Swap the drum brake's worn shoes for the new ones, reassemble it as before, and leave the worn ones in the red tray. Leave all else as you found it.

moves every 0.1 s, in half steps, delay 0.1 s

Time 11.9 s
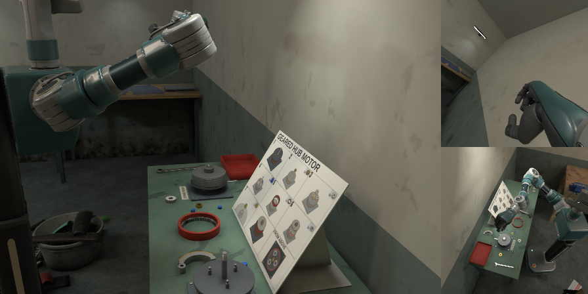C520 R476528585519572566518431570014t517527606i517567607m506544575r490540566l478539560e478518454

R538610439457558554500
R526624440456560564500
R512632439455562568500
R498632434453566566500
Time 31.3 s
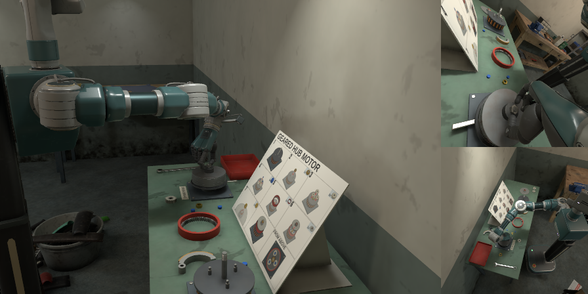C520 R485632554500600500455500411014t518526607i518567608m507543571r490540562l479539555e475562503

Rr500500504l500500503
Rm500500502
R498496500l500500502
R498496502500518500500r500500501
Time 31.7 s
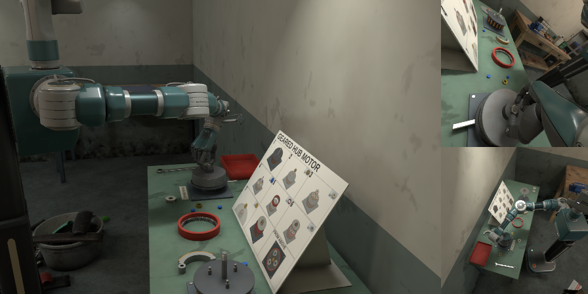C520 R485632554500600500455500411014t518526606i518567608m507543574r490540565l479539559e475562503

R498498502500560500500
R500500500500596500500e515520469
R502502500500612500500
R502500500500614498500e533510431
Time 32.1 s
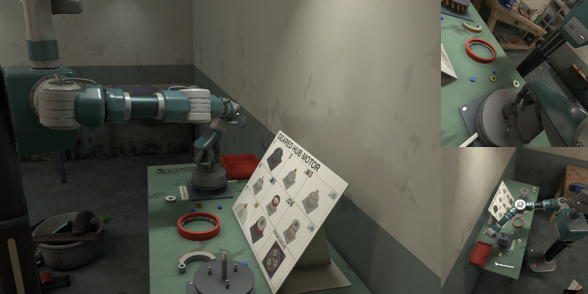C520 R485632555500600500412500453014t518526606i518567608m507543574r490540566l479539559e479565497

R500500498502612500500
R500498500502612500500e533502393
R500498500502614500500
R500498500502614498500e521490388
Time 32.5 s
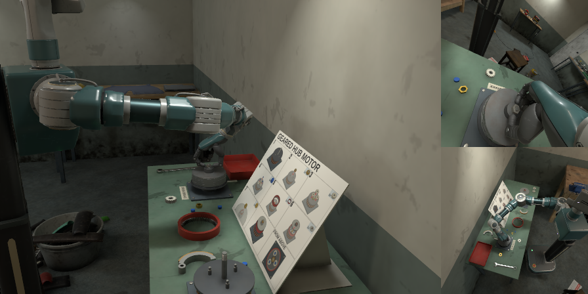C520 R486632555500600499406500534014t518526606i518567608m507543574r490540566l479539559e486566475

R498498500502614498500
R498498500502606500500e508466418
R496498500504586500500
R496498500502570500500
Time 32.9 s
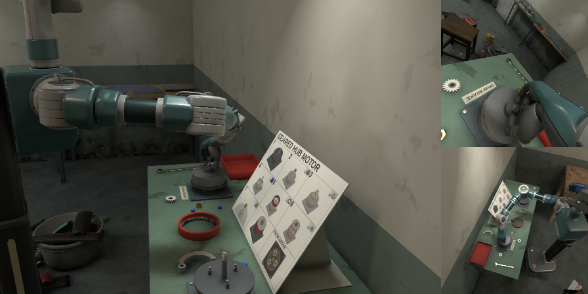C520 R487632554500600500456500590014t518526606i518567608m507543574r490540566l479539559e487559457

R496498500500564500500e499434492
R496498502500558498500
R496498500502550498500
R496500498500546500500e495462510
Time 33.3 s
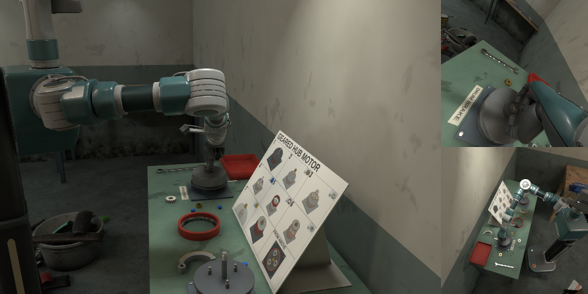C520 R487632554501600500498500600014t518526606i518567608m507543574r490540566l479539559e487544458

R494500497500544502500e500504496
R496500500500544502500e504536478
R498500500500560500500e506576477
R498498500500580498500
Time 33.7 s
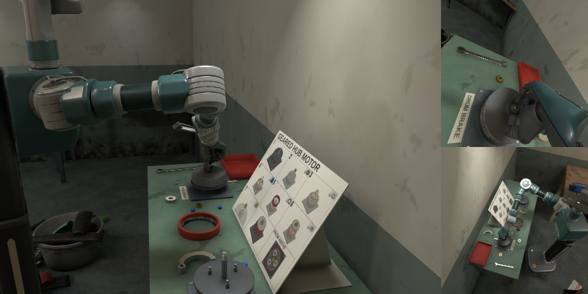C520 R486633554499600499534501594014t518526606i518567608m507543574r490540566l479539559e487551455

R500496500500596498500
R498500502500606498500e499560550
R498500502500612498500
R496500500500614500500e491532590
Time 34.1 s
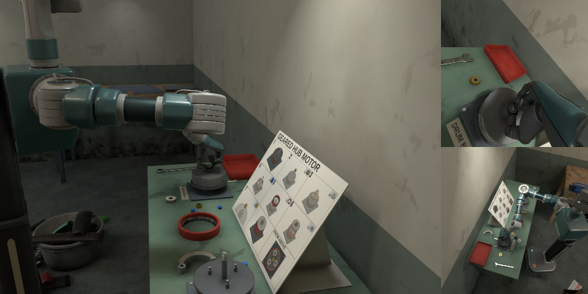C520 R487632553499600501590500544014t518526606i518567608m507543574r490540566l479539559e487563464

R494498501498614500500e486512601
R492500501498612500500
R492502501496612500500e474502598
R494500499498614500500e473480592
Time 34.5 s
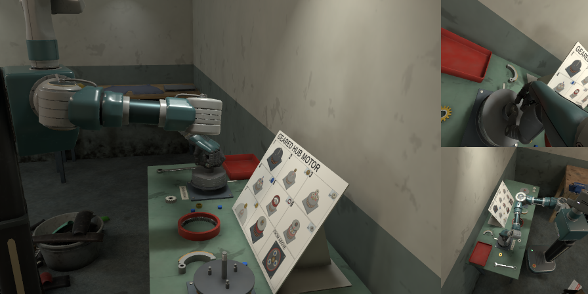C520 R486633553499600501593501463014t518526606i518567608m507543574r490540566l479539559e483566484

R496496502498606500500t500504500i500496500e472486580
R494500501498588500500t500505500i500495500e476496556
R496500502498562500500i500495500
R498500502500530500500t500503500i500496500
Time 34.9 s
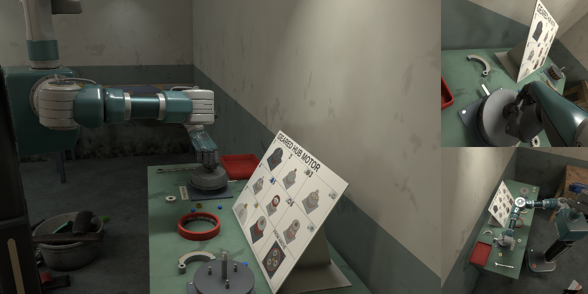C520 R486632554500600500551500414008t518530606i518563608m507543574r490540566l479539559e479564496

R498500500500508500500t500499499i500499499
Rt500501498i500498498m500500498r500500498l500500498
R498500500500490500500t501505497i501495497m500500497r500500497l501500497
R498500500500464500500m500500497r500500497
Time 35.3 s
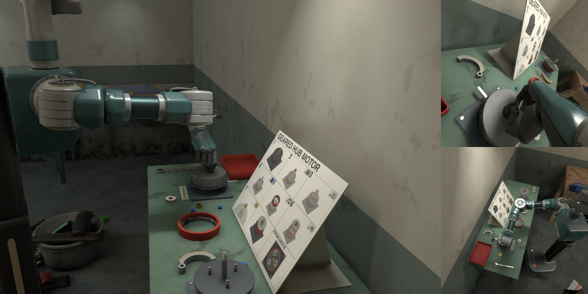C520 R486633554500600500550500413006t518531605i518560606m507543572r490540564l479539558e479565497

R498498498500436500500t501507498i501494498m500500497r500500497l501501497
R500498498500410500500i501493498m500500497r500500497e520464460
R500500498500394500500t499506498m500500497r500500497l500500498
R500500498500388500500t499507497i501492497m500500497r500500497l500500498e525462430
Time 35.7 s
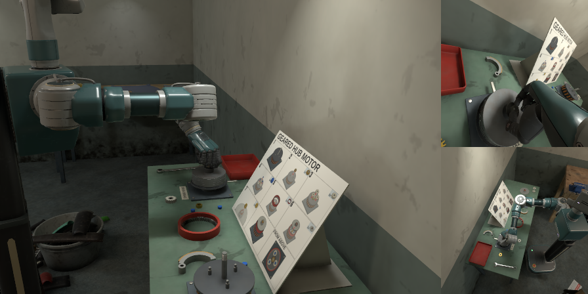C520 R486632554500600500591500459004t519532606i518560607m507543568r490540561l479540555e483558488

R500500498500388500500
R500500498500388500500m500500497r500501497l500501498e518470413
R500500500500386500500
R498500500500386500500e509476412
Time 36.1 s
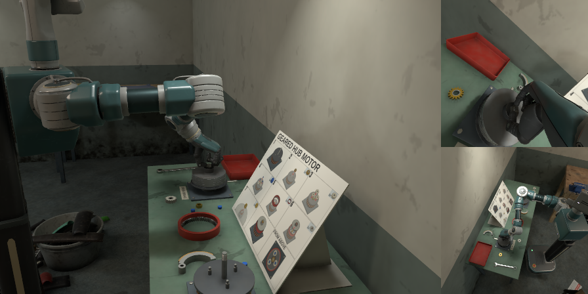C520 R487632554500600500591500541004t519532606i518560607m507544565r490541557l479541552e487552470

R498502500500392500500t499506497i501493496m500501498r499501499l500501499
R498502500500404502500
R496502498500414502500r500501499e496462476
R496502500500430502500m500501499r500502499
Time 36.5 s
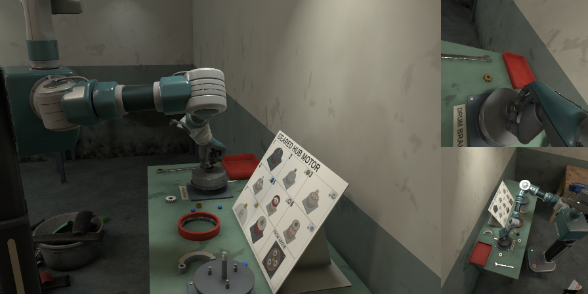C520 R487632554500600499540501592005t519533606i518561607m507545563r490542556l478542551e487545459

R496502500502448500500
R496500498502460500500
R498500500500464500500i502491496e497490510
R500500502500466500500e506532484
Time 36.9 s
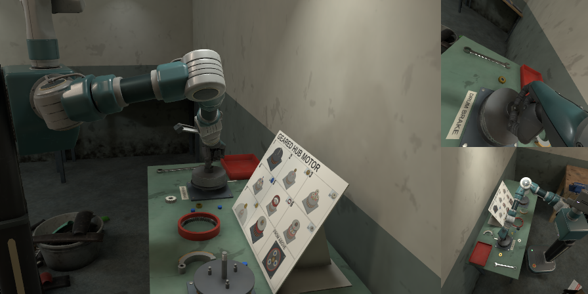C520 R487633554500600500507500600004t518534605i518561607m507545562r490543556l478542551e485538462

R498500500500466500500e511568467
R498500500500460500500
R498500500500448502500
R498500500500438502500
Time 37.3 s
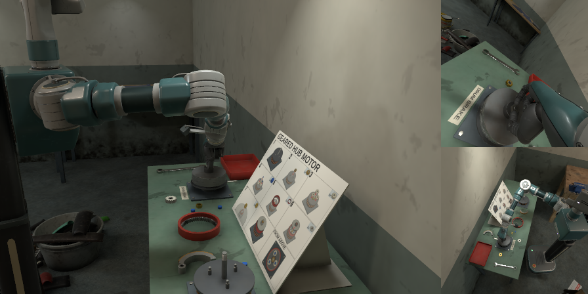C520 R487632555500600500475500597004t518533606i519560607m507545562r490543556l478542551e487552456

R498502500500432500500
R496502500498416500500e497550548
R496502500498398500500
R496502502498388502500e486530601
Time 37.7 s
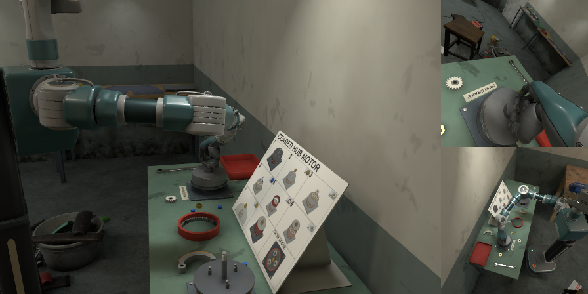C520 R486632555501600500423501564004t517534605i519560607m507545562r490543556l478542551e487563466

R494500501498386502500
R494500499498386502500e470508618
R492500499498386500500
R492500499498386500500
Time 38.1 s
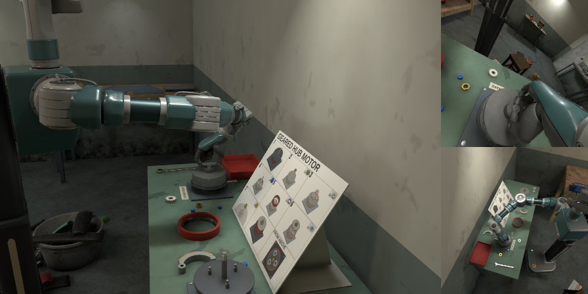C520 R486632555500600501401500485004t517533606i519560607m507545562r490543556l478542551e482565489

R492500497498386500500e461492593
R492500497498386500500e465482571
R492500497498390498500e475484552
R492500497498428498500e486488525
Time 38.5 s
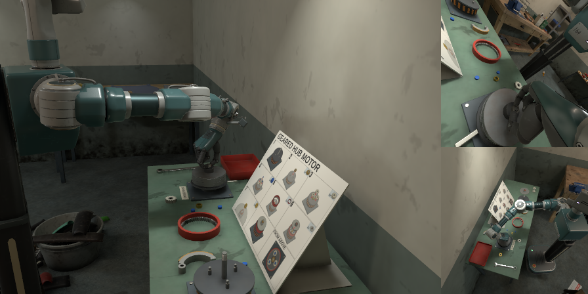C520 R485632555500600501445500417004t518533606i519559607m507545562r490543556l478542551e476562503

R494500499498472500500e491498513
hold
hold
R494500499t500504498i501494497
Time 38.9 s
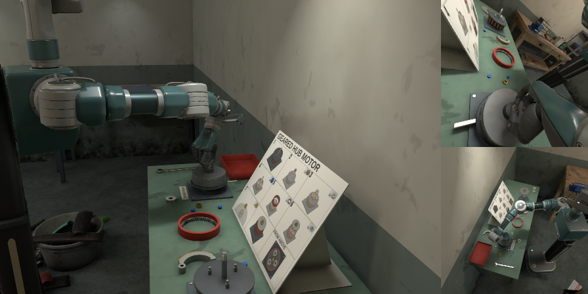C520 R485632555499600500456500410005t519533606i519560607m507545562r490543556l478542551e475562504

Rt500502499i500498499
Rt500499500i500501500
Ri500501500
Rt500498500i500502500
Rt500497500i500502500
Rt499495500i499505500m500500501r500499501l500500501
Rt499495500m500499505r500498503l501498503
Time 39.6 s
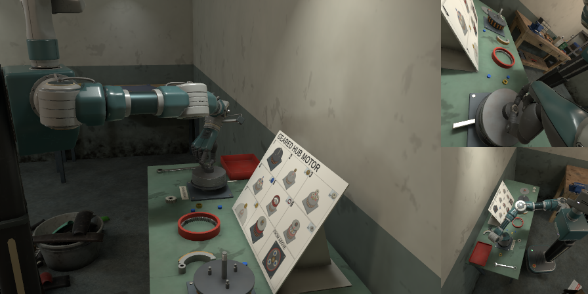C520 R485632555499600500456500410010t519529606i519563607m507545562r490543556l478542551e475562504

R498498500t499498500i499503500m500498507r500497504l501497504
Rm500498508r500499506l501497504
Rm499500506l500499504
Rm499500504r500500502
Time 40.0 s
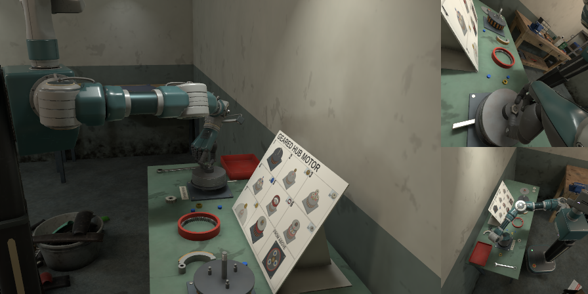C520 R485632555499600500456500410014t518526606i518566607m507543571r490541562l479538556e475562504

Rr500500502l500501503
Ri500501500r500500502
R496498500500506498500m500500501r500500502
R498498500500542498500r500500502
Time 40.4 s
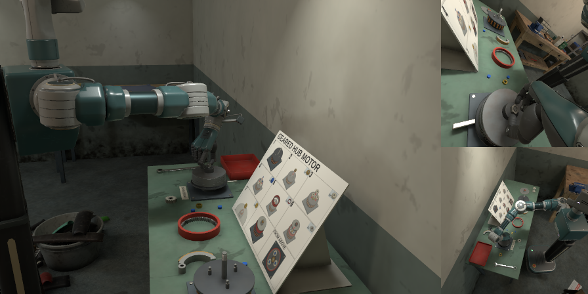C520 R485632555500600500454500411014t518526606i518567607m506543574r490541565l478539559e475562504

R500498502500586500500
R502500500500608500500e520518456
R500500500502614500500
R500500500502614500500e536506415
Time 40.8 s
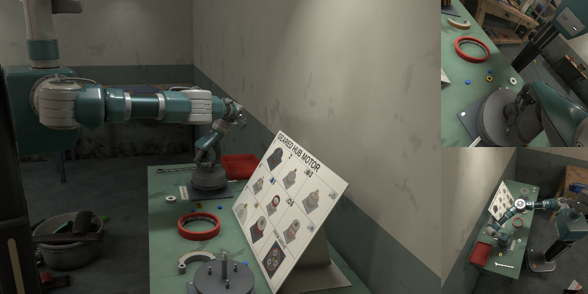C520 R485632555500600500407500465014t518526606i518567607m506543574r490541566l479539559e480565494

R500500500502614500500
R500498500502614500500e532498395
R500498498502614500500
R500498498502612498500
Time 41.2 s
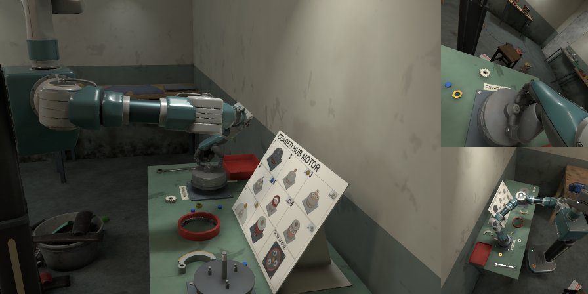C520 R487632555500600499412500547014t518526606i518567607m506543574r490541566l479539559e486565471

R498498500502610498500e509470406
R496496500502594500500
R496496502502576500500
R496500502502566498500
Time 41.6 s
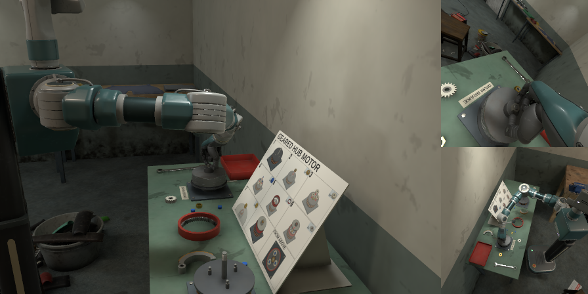C520 R487632554500600499464501593014t518526606i518567607m506543574r490541566l479539559e487557457

R496500500502560498500e495416506
R494498499500550500500
R496496500500544500500e492434525
R496498500500542502500e497476510
